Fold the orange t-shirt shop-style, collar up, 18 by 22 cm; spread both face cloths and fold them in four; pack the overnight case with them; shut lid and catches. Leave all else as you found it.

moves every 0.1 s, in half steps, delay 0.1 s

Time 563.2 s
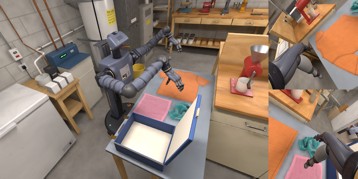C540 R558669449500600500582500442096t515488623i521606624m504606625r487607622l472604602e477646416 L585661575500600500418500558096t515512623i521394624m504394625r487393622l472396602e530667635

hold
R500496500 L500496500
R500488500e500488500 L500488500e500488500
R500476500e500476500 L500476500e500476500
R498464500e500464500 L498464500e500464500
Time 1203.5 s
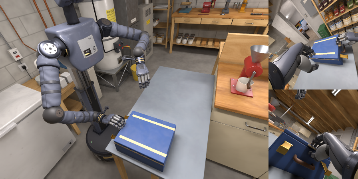C540 R462688383579546459541411479025t515529624i521568625m504569625r487567622l472571609e383630363 L496643425502597474489526596034t515478625i521428625m504428625r487429622l472427609e510606538

R492492499t500494500i499502499m501503500r500507500l500503500 L494518450518500502500t500497500i500502500m500503500r500502500l500502500
R486490502498500498500t500493501i499505500m500506501r500506500l500504500 L493516453518500500500t500495499m500501500
R484492502498500496500i500506501r500502501l500503500 L493516455516502500500t500491498i500504499m500503499r500502500l501502500
R482496500t500494500i501507501m499506501r500503500l500504500 L493518455516502502500t500498500i500501500m500501500
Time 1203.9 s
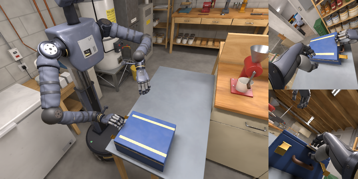C540 R461687383579545459540411480033t515522624i520570624m505571625r488574621l472575609e382630362 L495647414501599487490513599028t515474624i521431625m504431625r487431622l472429609e513606523

R480498500500500498500 L495518452516500502500t501495499i500503500m500502500r500502500l500502500
R480498500500500498500t500495500i500506500m500505500r500505500l500505500 L494518450516500500500t500503501i500499501m500500501l500502500
R480498500500500496500t500497500i500503500r500503500l500503500 L495516452516502500500t500494498i500503499m500502499r500503500l500503500
R478498501498500496500t500495500i500505500m500505500r500505500l500505500 L493518455516502500500t500503501i500502500m500503500l500502500
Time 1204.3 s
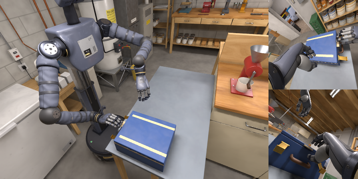C540 R457686383580544459539410480046t515517624i521577625m504577625r487578621l472580609e379629362 L494651405500600500491500600020t515468623i521433625m504433625r487433622l472431609e512606507

R478500501m500503500r500503500 L493522459516500500500t500497499i500503499m500502499
R480500498498500498500t500495500i500505500m500505500r500505500l501504500e480502502 L495524460514500500500t501491498i500505499m500503499
R481500494500500496500m500503500r500503500e476504503 L496528462512500501500t500503501i500500501m500501500
R481504490t500495500i500505500m500505500r500505500 L494532464512500501500t500499500i500500501
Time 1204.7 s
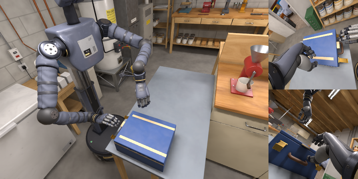C540 R452686383581541458537409481055t515512624i521582625m504582625r487582622l472585609e376630362 L493656396499599512492488599015t516466623i521437624m504435624r487435622l472433609e509605493

R482504484500500498500t500497500i500503500m500503500r500503500l500503500 L494532468512500501500t499508502i500498501m500499501
R484506482498500498500t500495500i500505500m500505500r500505500l500505499 L496532468512500501500i500499500
R484508480i500503500m500503500r500503500l500502500 L496532468510500501500
R483508478500500498500t500495500i500505500m500505500r500505500l500504499 L494534468510500501500
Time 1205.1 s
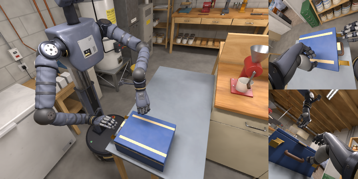C540 R448686380582540458535408482065t515507624i521587625m504587625r487587622l473589609e373629361 L492663389498598521492479597019t515469624i521436625m504435625r487435622l472433609e504606481

R483508476500500498500r500503500e476502503 L494534468512500501500
R485508478498500498500t500495500i500505500m500505500r500505500l500506498e476504505 L495532470512500501500
R486510480498500498500 L495530474510500499500
R492510483t500497500 L496530480506500499500
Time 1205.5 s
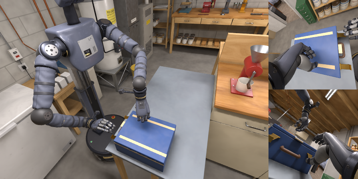C540 R445688375582538458534408483075t515502624i521592625m504592625r487592622l473592608e369629362 L491670382497595530492470595021t515471624i521435625m504435625r487435622l472433609e496607470

R496512484t500498500i500502500m500502500r500502500l499502499 L499528488504500500500
R500512486 L499526494
R500512486t500498500m500502500r500502500 L500524496502500500500
R502512486t500499500l500501500 L500524498504500500500
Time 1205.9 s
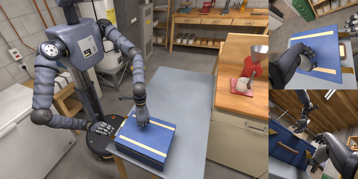C540 R444691371582538458534407483081t515499624i521595625m504595625r487595622l472596606e368630362 L490676379497594534492466594021t515471624i521435625m504435625r487435622l472433609e490608464

R504510485 L498522498
R509508489 L498518498
R513504490 L500514498500500500500
R517502490 L502512500
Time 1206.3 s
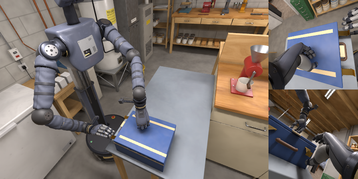C540 R445693368582538458534407483083t515498624i521595625m504596625r487597622l472597606e369630363 L490680379497593536492464593020t515471624i521436625m504435625r487435622l472433609e487609462

R519500490 L500514502
R519500490 L500516504i500497501
R517502492 L501518506i500495502
R511502495 L501518506m500496502
